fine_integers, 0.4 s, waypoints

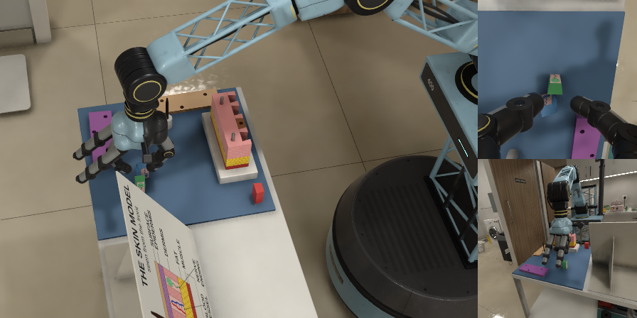R 923 83 923, 4 0 -100, 100 -4 4, 30, tips 0 -28 176, 30 123 159, 0 25 178, -30 125 157. Camera 1026 1064 2237, -19 -58 -79, -97 22 7
92322,8322,92270,22399,21591,453,2999,0,-2784,17605,3034,12280,15876,0,2545,17808,-3035,12507,15657

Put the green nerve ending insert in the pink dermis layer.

92303,8403,88011,22412,21569,457,2558,0,-2435,17605,3034,12554,15676,0,2196,17808,-3034,12523,15656
